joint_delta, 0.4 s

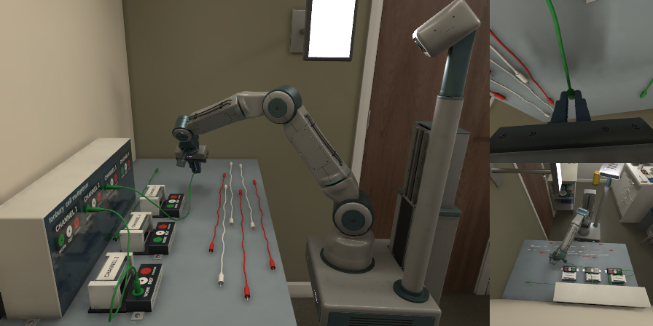R joints 13 31 -8 83 -32 62 -89, 584 -294 81, -6 -54 -84, 99 -10 0, 11. Torso joints 369. Base. Camera 344 945 530, 4 -95 -32, -100 -5 2

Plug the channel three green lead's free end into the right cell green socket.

R550500558438661587464489 B500500500
